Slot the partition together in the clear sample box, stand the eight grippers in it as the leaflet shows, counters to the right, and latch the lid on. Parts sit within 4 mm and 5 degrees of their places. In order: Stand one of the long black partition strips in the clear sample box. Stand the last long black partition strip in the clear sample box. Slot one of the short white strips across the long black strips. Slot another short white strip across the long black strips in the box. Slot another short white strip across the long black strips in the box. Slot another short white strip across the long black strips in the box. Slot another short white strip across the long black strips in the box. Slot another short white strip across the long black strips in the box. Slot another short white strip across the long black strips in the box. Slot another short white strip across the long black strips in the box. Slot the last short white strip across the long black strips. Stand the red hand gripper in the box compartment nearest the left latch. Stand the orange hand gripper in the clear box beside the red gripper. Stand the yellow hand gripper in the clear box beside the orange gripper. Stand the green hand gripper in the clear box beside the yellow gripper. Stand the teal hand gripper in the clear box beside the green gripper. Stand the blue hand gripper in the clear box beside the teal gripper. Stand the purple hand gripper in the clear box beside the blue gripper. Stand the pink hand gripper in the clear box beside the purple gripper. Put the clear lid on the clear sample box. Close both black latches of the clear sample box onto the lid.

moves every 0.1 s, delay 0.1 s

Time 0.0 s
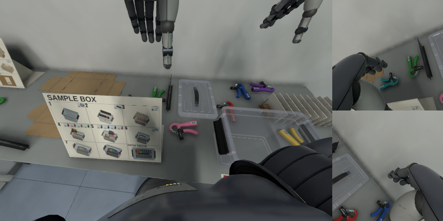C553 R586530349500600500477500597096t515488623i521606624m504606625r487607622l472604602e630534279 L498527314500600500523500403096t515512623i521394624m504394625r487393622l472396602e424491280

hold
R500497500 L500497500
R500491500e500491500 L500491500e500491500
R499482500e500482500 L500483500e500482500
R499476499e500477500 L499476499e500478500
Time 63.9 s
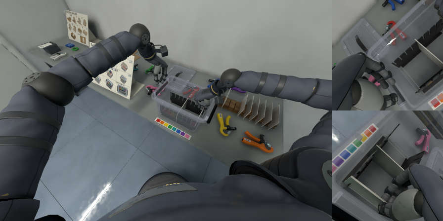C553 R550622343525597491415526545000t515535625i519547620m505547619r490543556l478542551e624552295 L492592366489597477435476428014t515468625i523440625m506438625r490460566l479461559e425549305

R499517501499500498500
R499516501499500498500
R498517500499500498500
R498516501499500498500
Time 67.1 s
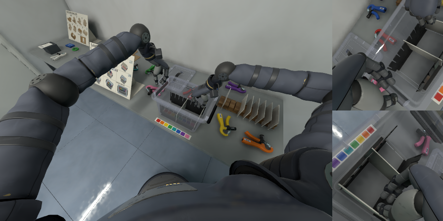C553 R547614348529595491414530542007t516533625i520555625m504555625r490543556l478542551e620550301 L493592366482597483418476448014t515468625i523440625m506438625r490460566l479461559e428551306

R500460529501487504500
R502464527500488504500
R502474521500492503500
R501484515500496501500
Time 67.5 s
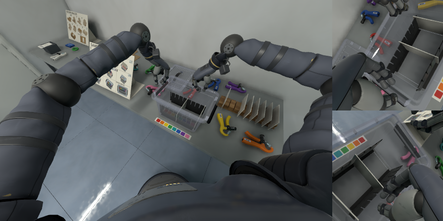C553 R547595361524597497406524525007t515534624i521555626m504555625r490543556l478542551e616544306 L493592366481597484415476454014t515468625i523440625m506438625r490460566l479461559e429551306

R501493507
R500498502
hold
hold
B500500499
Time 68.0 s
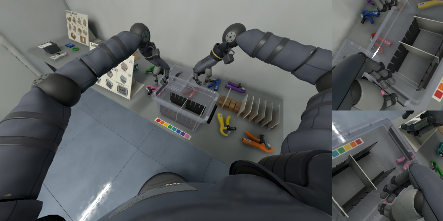C553 R547592364524597498406524523007t515534624i521555626m504555625r490543556l478542551e614544307 L493592366481597484415476453014t515468625i523440625m506438625r490460566l479461559e428551306

B499500491
B497500475
R502500499 L502499499 B494500458
L505499499 B493500447
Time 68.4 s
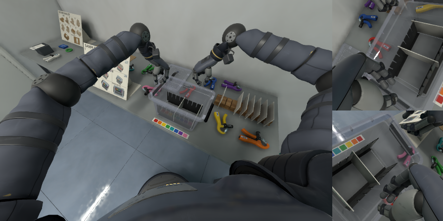C553 R547592364524597498406524523007t515534624i521555626m504555625r490543556l478542551e615544307 L493592366482597484415476453014t515468625i523440625m506438625r490460566l479461559e429551305

R504499498 B492500440
B492500437
B493500439
B494500447
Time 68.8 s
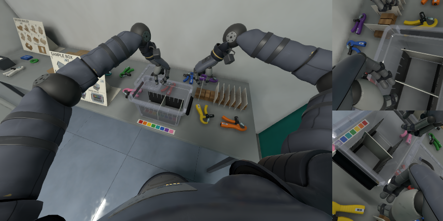C553 R547592364524597498406523523007t515534624i521555626m504555625r490543556l478542551e612544310 L493592366481597484415476453014t515468625i523440625m506438625r490460566l479461559e427551305

B496500458
B498500473
L498500500 B501500486
R496500501 L496500500 B508500489
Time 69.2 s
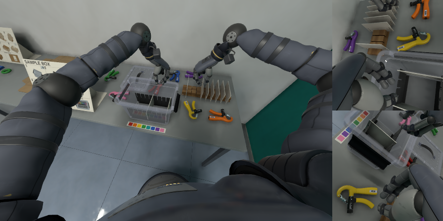C553 R547592364523597498406523523007t515534624i521555626m504555625r490543556l478542551e614544307 L493592366481597484415476453014t515468625i523439625m506438625r490460566l479461559e428551306

B521500479
R499501502 L499502502 B534499463
L502503505 B545497447
R504503504 B553496440
